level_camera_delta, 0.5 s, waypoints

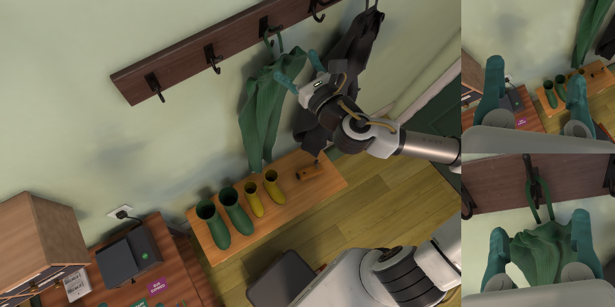R 107 507 393, -48 7 88, 87 -11 48, 72. L -192 500 -76, -12 44 89, 94 33 -4, 72. Camera 2100, -6 93 36, 100 7 0

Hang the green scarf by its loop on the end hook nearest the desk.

R458513581506499503476 L500500500500500500500
